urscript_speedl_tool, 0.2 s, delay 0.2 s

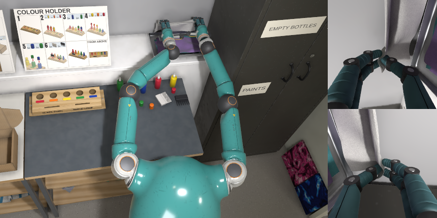R 313 1250 1411, -15 16 98, -2 -99 16, 0, tips 0 -9 146, 12 7 147, -12 5 148. L 133 1253 1368, -18 16 97, 3 99 -16, 0, tips 0 5 147, 12 -8 147, -12 -8 148. Base. Camera 1526, 9 83 55, 99 -11 0

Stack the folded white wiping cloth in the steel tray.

speedl(in_tool([0.000, -0.050, -0.001, 0.13, 0.00, 0.00]), a=5) # right
rq_move(255) # right
set_thumb([0.000, 0.000, 0.000]) # right
set_index([0.000, 0.000, 0.000]) # right
set_middle([0.000, 0.000, 0.000]) # right
speedl(in_tool([0.001, 0.049, -0.002, -0.14, 0.00, -0.01]), a=5) # left
rq_move(254) # left
set_thumb([0.000, 0.000, 0.000]) # left
set_index([0.000, 0.000, 0.000]) # left
set_middle([0.000, 0.000, 0.000]) # left
set_base([0.000, 0.000, 0.00])
